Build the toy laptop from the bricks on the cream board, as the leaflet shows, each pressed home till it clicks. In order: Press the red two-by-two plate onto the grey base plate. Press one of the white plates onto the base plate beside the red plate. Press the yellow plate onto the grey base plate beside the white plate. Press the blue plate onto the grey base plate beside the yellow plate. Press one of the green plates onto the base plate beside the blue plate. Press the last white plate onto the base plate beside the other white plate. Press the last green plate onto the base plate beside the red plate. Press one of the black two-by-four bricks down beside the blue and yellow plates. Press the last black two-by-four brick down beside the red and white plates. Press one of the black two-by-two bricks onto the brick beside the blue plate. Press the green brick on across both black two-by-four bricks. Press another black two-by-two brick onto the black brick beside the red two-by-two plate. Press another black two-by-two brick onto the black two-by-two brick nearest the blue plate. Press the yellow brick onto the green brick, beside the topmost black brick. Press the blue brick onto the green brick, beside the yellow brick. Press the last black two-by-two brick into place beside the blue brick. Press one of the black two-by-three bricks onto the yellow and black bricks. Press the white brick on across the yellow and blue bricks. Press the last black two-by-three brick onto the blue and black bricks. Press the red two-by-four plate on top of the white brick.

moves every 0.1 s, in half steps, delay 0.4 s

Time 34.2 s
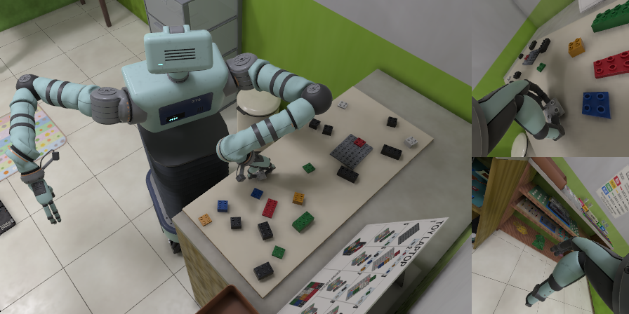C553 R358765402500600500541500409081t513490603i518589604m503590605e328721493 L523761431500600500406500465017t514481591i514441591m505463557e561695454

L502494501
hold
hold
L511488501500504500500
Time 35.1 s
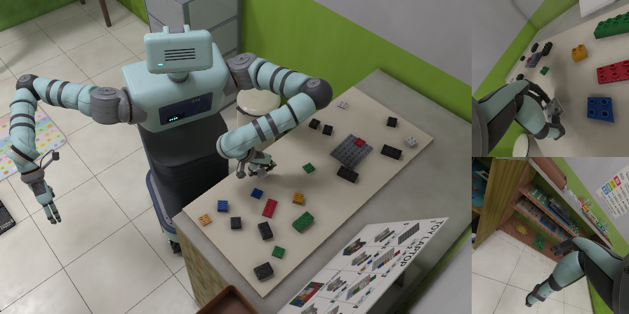C553 R358765402500600500541500409081t513490603i518589604m503590605e328721493 L524757430500600500406500466016t514481591i515441591m505463556e561690456

L601498501496530503500
L601498506496530503500
L599498514496530503500
L600500521498530504500
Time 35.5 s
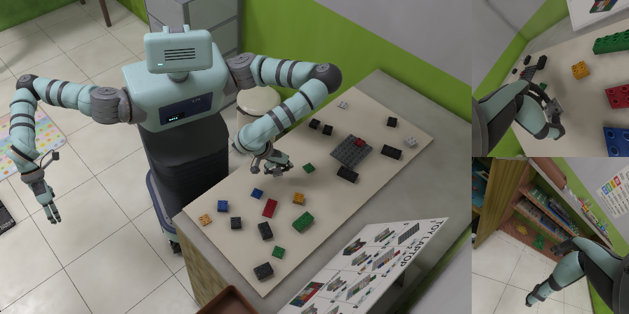C553 R358765402500600500541500409081t513490603i518589604m503590605e328721493 L538754428498600499401497483016t514481591i515441591m505463556e570687469

L598500529498530504500
L594498536496530503500
L589498545496530503500
L587498553498530504500
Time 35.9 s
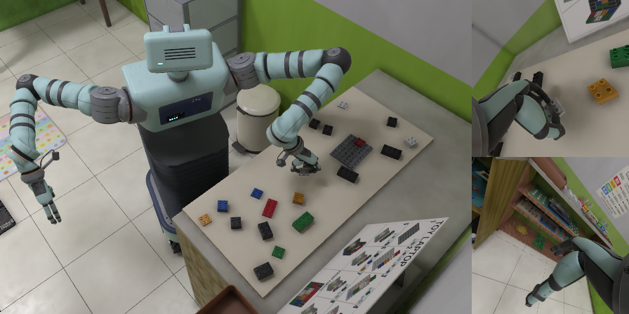C553 R358765402500600500541500409081t513490603i518589604m503590605e328721493 L560754429494600498400494506016t514481591i515441591m505463556e580688490

L583498557499530502500
L576498561499530502500
L567502565500530504500
L559504563500530504500
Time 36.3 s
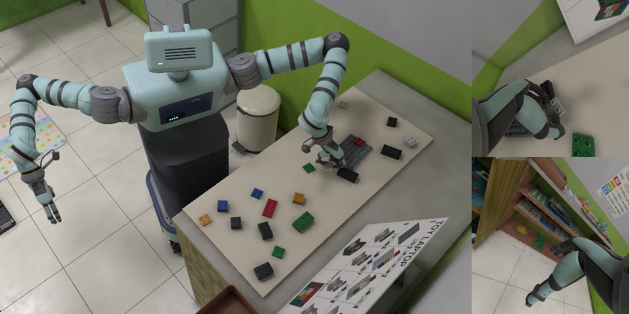C553 R358765402500600500541500409081t513490603i518589604m503590605e328721493 L578754435491600498404492526016t514481591i515441591m505463556e583693515

L548506555500530504500e480514551
L535510545501528503500
L521514529501520503500
L510516515501512503500
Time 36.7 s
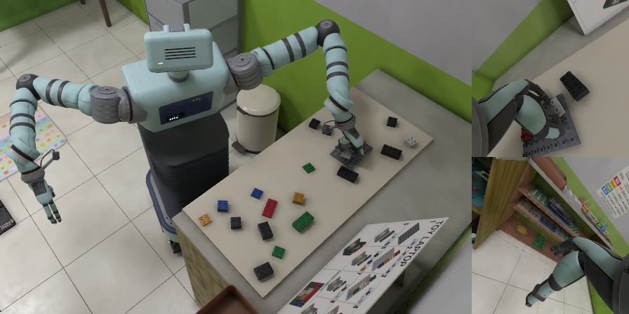C553 R358765402500600500541500409081t513490603i518589604m503590605e328721493 L597755450487599500414489550016t514481591i515441591m505463556e578695535

L503508506500506500500
hold
hold
hold
